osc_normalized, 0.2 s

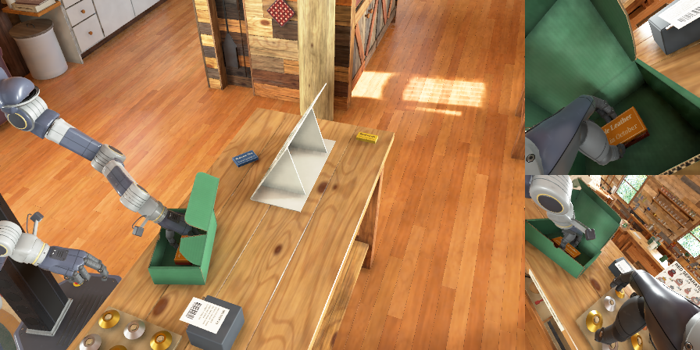R 449 -257 173, 14 3 -99, 98 17 14, 82, tips 15 -2 124, 24 95 126, 6 95 126, -10 40 66, -21 40 59. L 630 -16 35, 3 0 -100, -100 -8 -3, 45, tips 14 -15 124, 24 -75 125, 7 -75 125, -10 -43 55, -22 -42 51. Base. Camera 1132 -908 1169, -18 73 -66, 98 17 -9

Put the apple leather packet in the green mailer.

[0.000, 0.000, 0.000, 0.000, 0.000, 0.000, -0.70, 0.000, 0.000, 0.000, 0.000, 0.000, 0.000, 0.000, 0.000, 0.000, 0.000, 0.000, 0.000, 0.000, 0.000, 0.000, -0.001, 0.000, -0.009, 0.000, 0.000, 0.000, 0.36, 0.000, 0.000, 0.000, 0.000, 0.000, 0.000, 0.000, 0.000, 0.000, 0.000, 0.000, 0.000, 0.000, 0.000, 0.000, 0.000, 0.000, 0.000]
